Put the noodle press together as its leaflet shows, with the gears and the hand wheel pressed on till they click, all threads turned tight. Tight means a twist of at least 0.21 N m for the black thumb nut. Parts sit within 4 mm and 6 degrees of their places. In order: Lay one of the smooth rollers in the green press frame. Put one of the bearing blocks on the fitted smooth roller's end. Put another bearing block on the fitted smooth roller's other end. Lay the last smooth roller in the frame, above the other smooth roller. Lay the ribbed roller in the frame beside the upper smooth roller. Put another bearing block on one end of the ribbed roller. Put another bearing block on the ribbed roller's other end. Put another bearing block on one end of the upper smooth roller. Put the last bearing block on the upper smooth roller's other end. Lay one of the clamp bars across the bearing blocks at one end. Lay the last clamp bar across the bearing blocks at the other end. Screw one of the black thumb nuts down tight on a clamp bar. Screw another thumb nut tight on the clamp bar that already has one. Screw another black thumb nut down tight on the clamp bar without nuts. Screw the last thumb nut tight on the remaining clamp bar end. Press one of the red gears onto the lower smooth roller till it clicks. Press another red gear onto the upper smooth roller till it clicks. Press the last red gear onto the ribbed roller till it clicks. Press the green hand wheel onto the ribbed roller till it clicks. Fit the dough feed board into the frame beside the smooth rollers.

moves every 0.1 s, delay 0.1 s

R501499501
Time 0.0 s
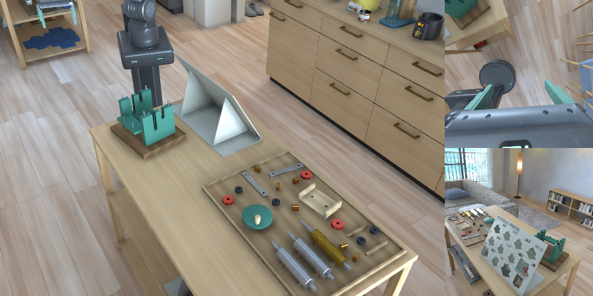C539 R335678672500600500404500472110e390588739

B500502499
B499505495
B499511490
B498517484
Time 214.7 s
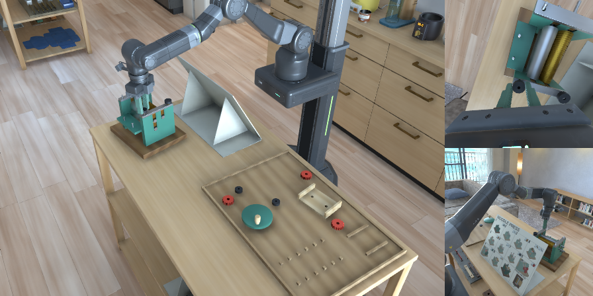C539 R429721581500600499554500584027e507636624

R499499502500555500500
R499499502500554501500
R500499502500554501500
R500499502500555501500
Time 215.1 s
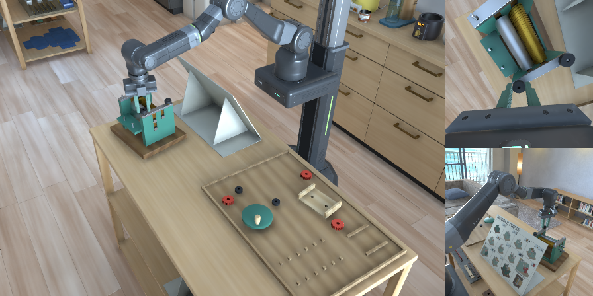C539 R429721580500600500598500518027e507636624

R500499502500553500500
R500499502501543500500
R500499502501530500510
R500499502500516501508
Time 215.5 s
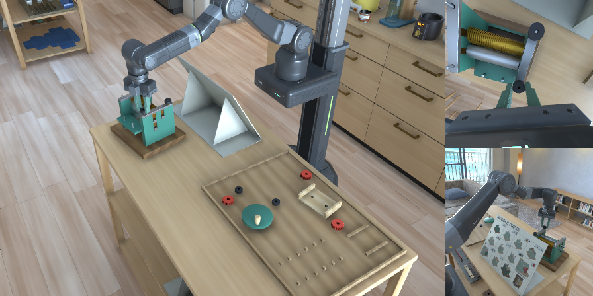C539 R429721581500600500586500450027e507636624

hold
R500499502
hold
hold
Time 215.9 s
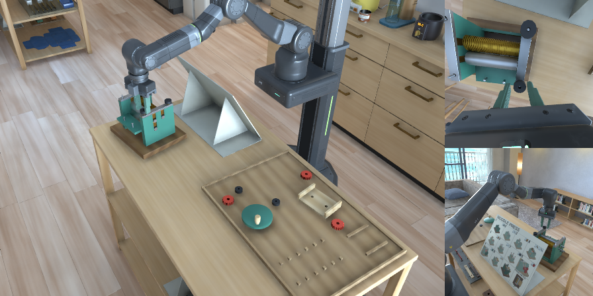C539 R429721581500600500581500442035e507635624

R501500501500496500500
R501500500500476500500
R500499500500454500500
R500499500500444500500
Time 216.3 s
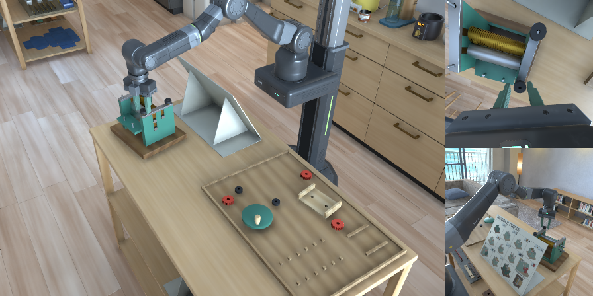C539 R429721581500600500593500464035e507635624

R501499501500442500500
R501499501500442500500
R501499501500442500500
R501499501500442500500
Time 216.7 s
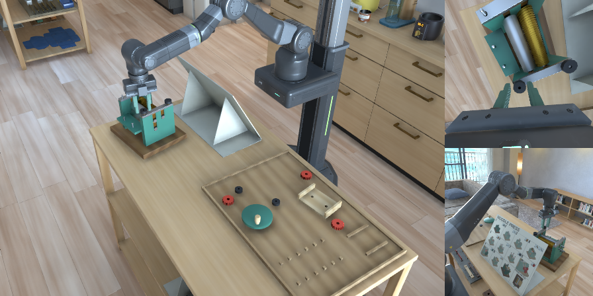C539 R429721581500600500588500548035e507636624

R501499501500443500500
R501499501500443500500
R501499501500442500500
R501499500500442500500
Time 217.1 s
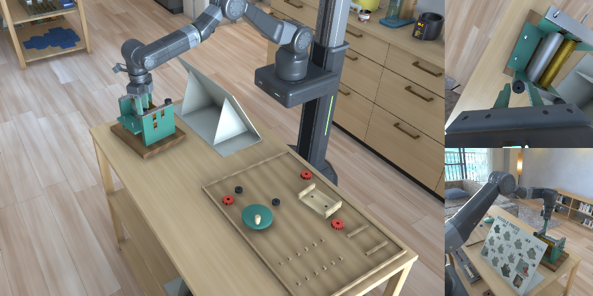C539 R429721581500600500530500595035e507636624

R501499500500442500500
R501499501500442501500
R500499501500442501500
R501499501500442500500
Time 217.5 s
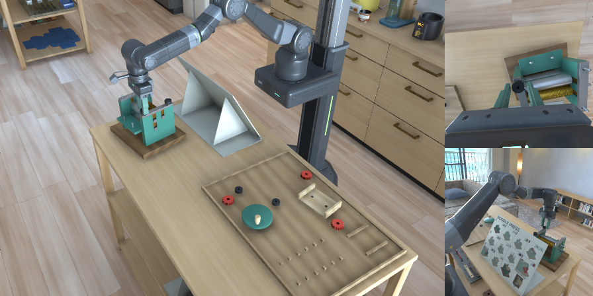C539 R429721581500600500446500584035e507636624

R501500501500442500500
R500499501500443500500
R501499501500443500500
R501499501500442500500
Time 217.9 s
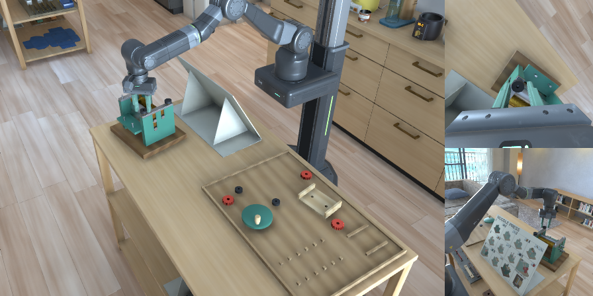C539 R429721581501600500400501502035e507636624

R501499500500442501500
R500499500500442501500
R501499501500442500500
R501499501500442500500
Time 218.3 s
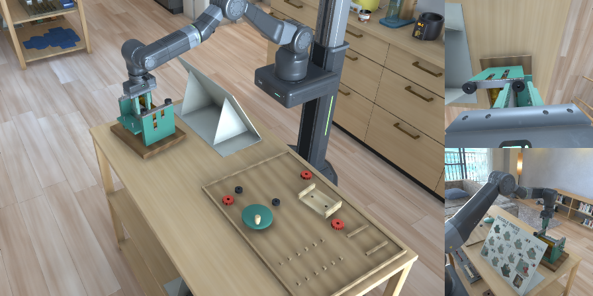C539 R429721581500600500427500432035e507636624

R501499501500444500500
R501499501500453500500
R500499501500464500482
R500499501500480501500
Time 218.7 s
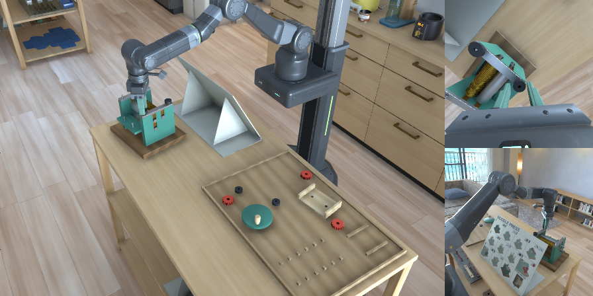C539 R429721581500600500505500400035e507636624

hold
hold
hold
hold
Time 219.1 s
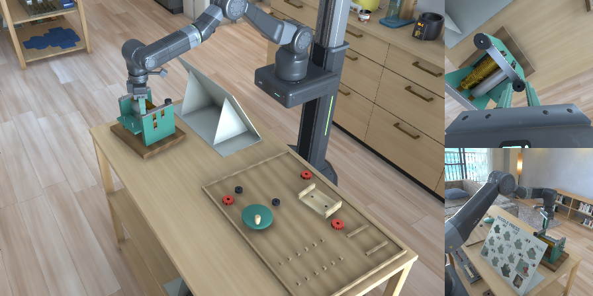C539 R429721580499600500517500401027e507636624

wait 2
R501500502500524499500
R501500502500549499500
R501500502500559500500
R501500501500559500500
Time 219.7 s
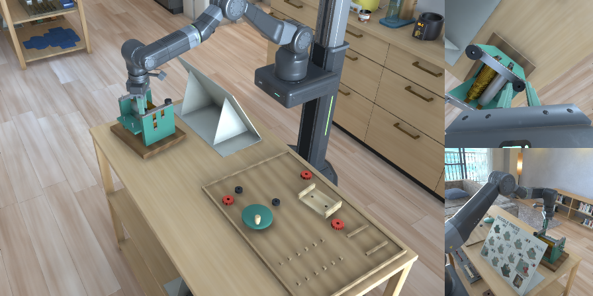C539 R429721581500600500481500402027e507636624

R501500501500558500500
R500500501500558500500
R500500501500558500500
R500500500500559500500
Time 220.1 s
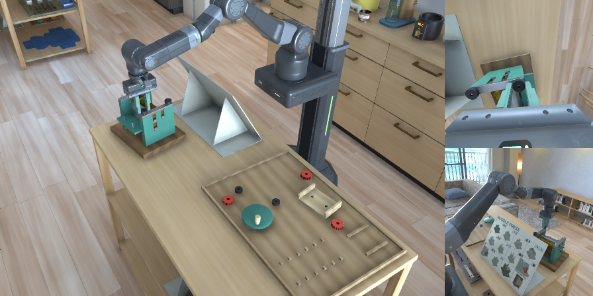C539 R429721581500600500418500443027e507636624

R500500500500559500500
R499500500500558500500
R499500500500558500500
R499500500499559501500
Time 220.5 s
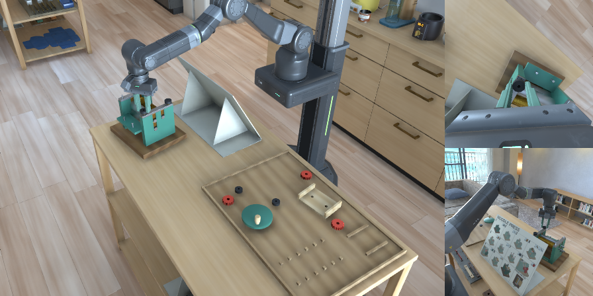C539 R429721581501600501407500538027e507636624

R498500500499559501500
R498500500500558501500
R498500501500558501500
R497500501500559501500
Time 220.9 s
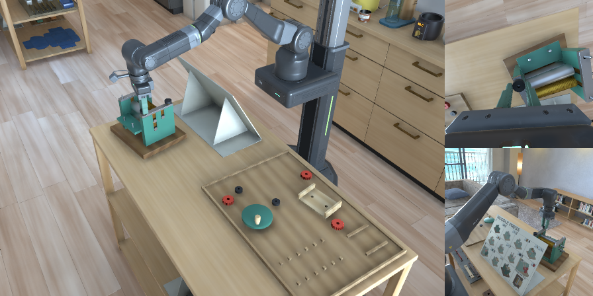C539 R430721581501600500470500595027e507636623

R497500501500559501500
R497500502500559501500
R497500502500558501500
R498500502501558501500
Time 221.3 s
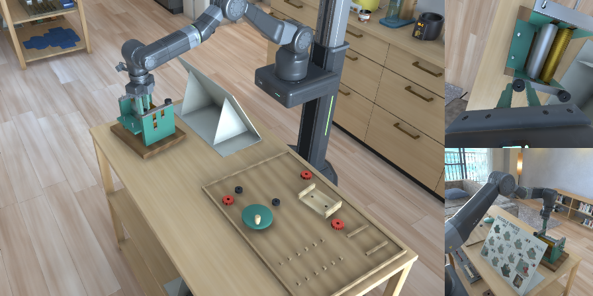C539 R430721580501600499555500583027e507636624

R498500503501559501500
R498500503501559501500
R498500503500558501500
R499500503500556500500
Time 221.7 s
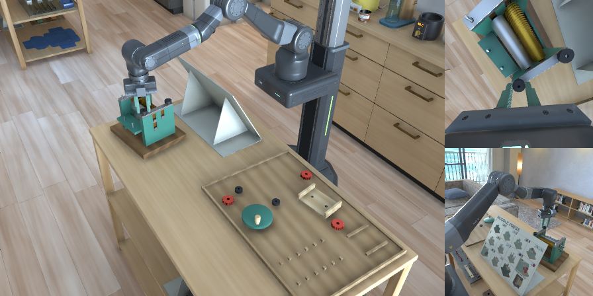C539 R429722580500600499599500510027e507636624

R499500504501545500500
R499500504501532500510
R500500503501517500508
hold
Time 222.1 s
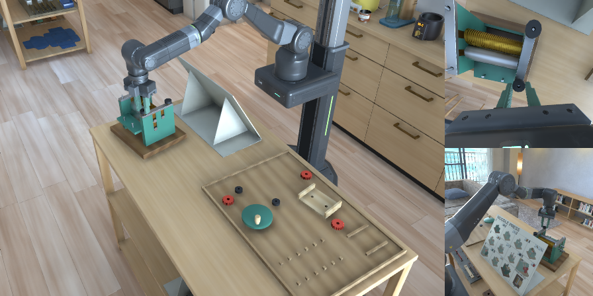C539 R429722580500600500584500446027e507636624

hold
hold
hold
R501499501500496501500
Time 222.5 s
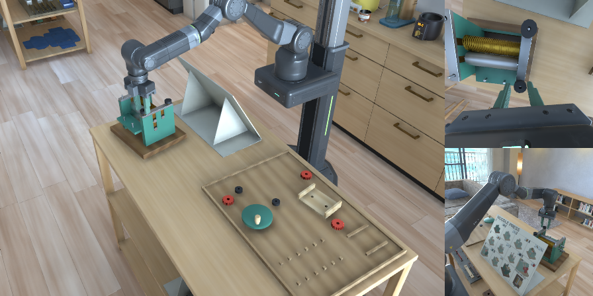C539 R429722581500600500581500442035e507636624

R501499501500476501500
R501498501500454500500
R500499500500444500500
R500500501500442500500
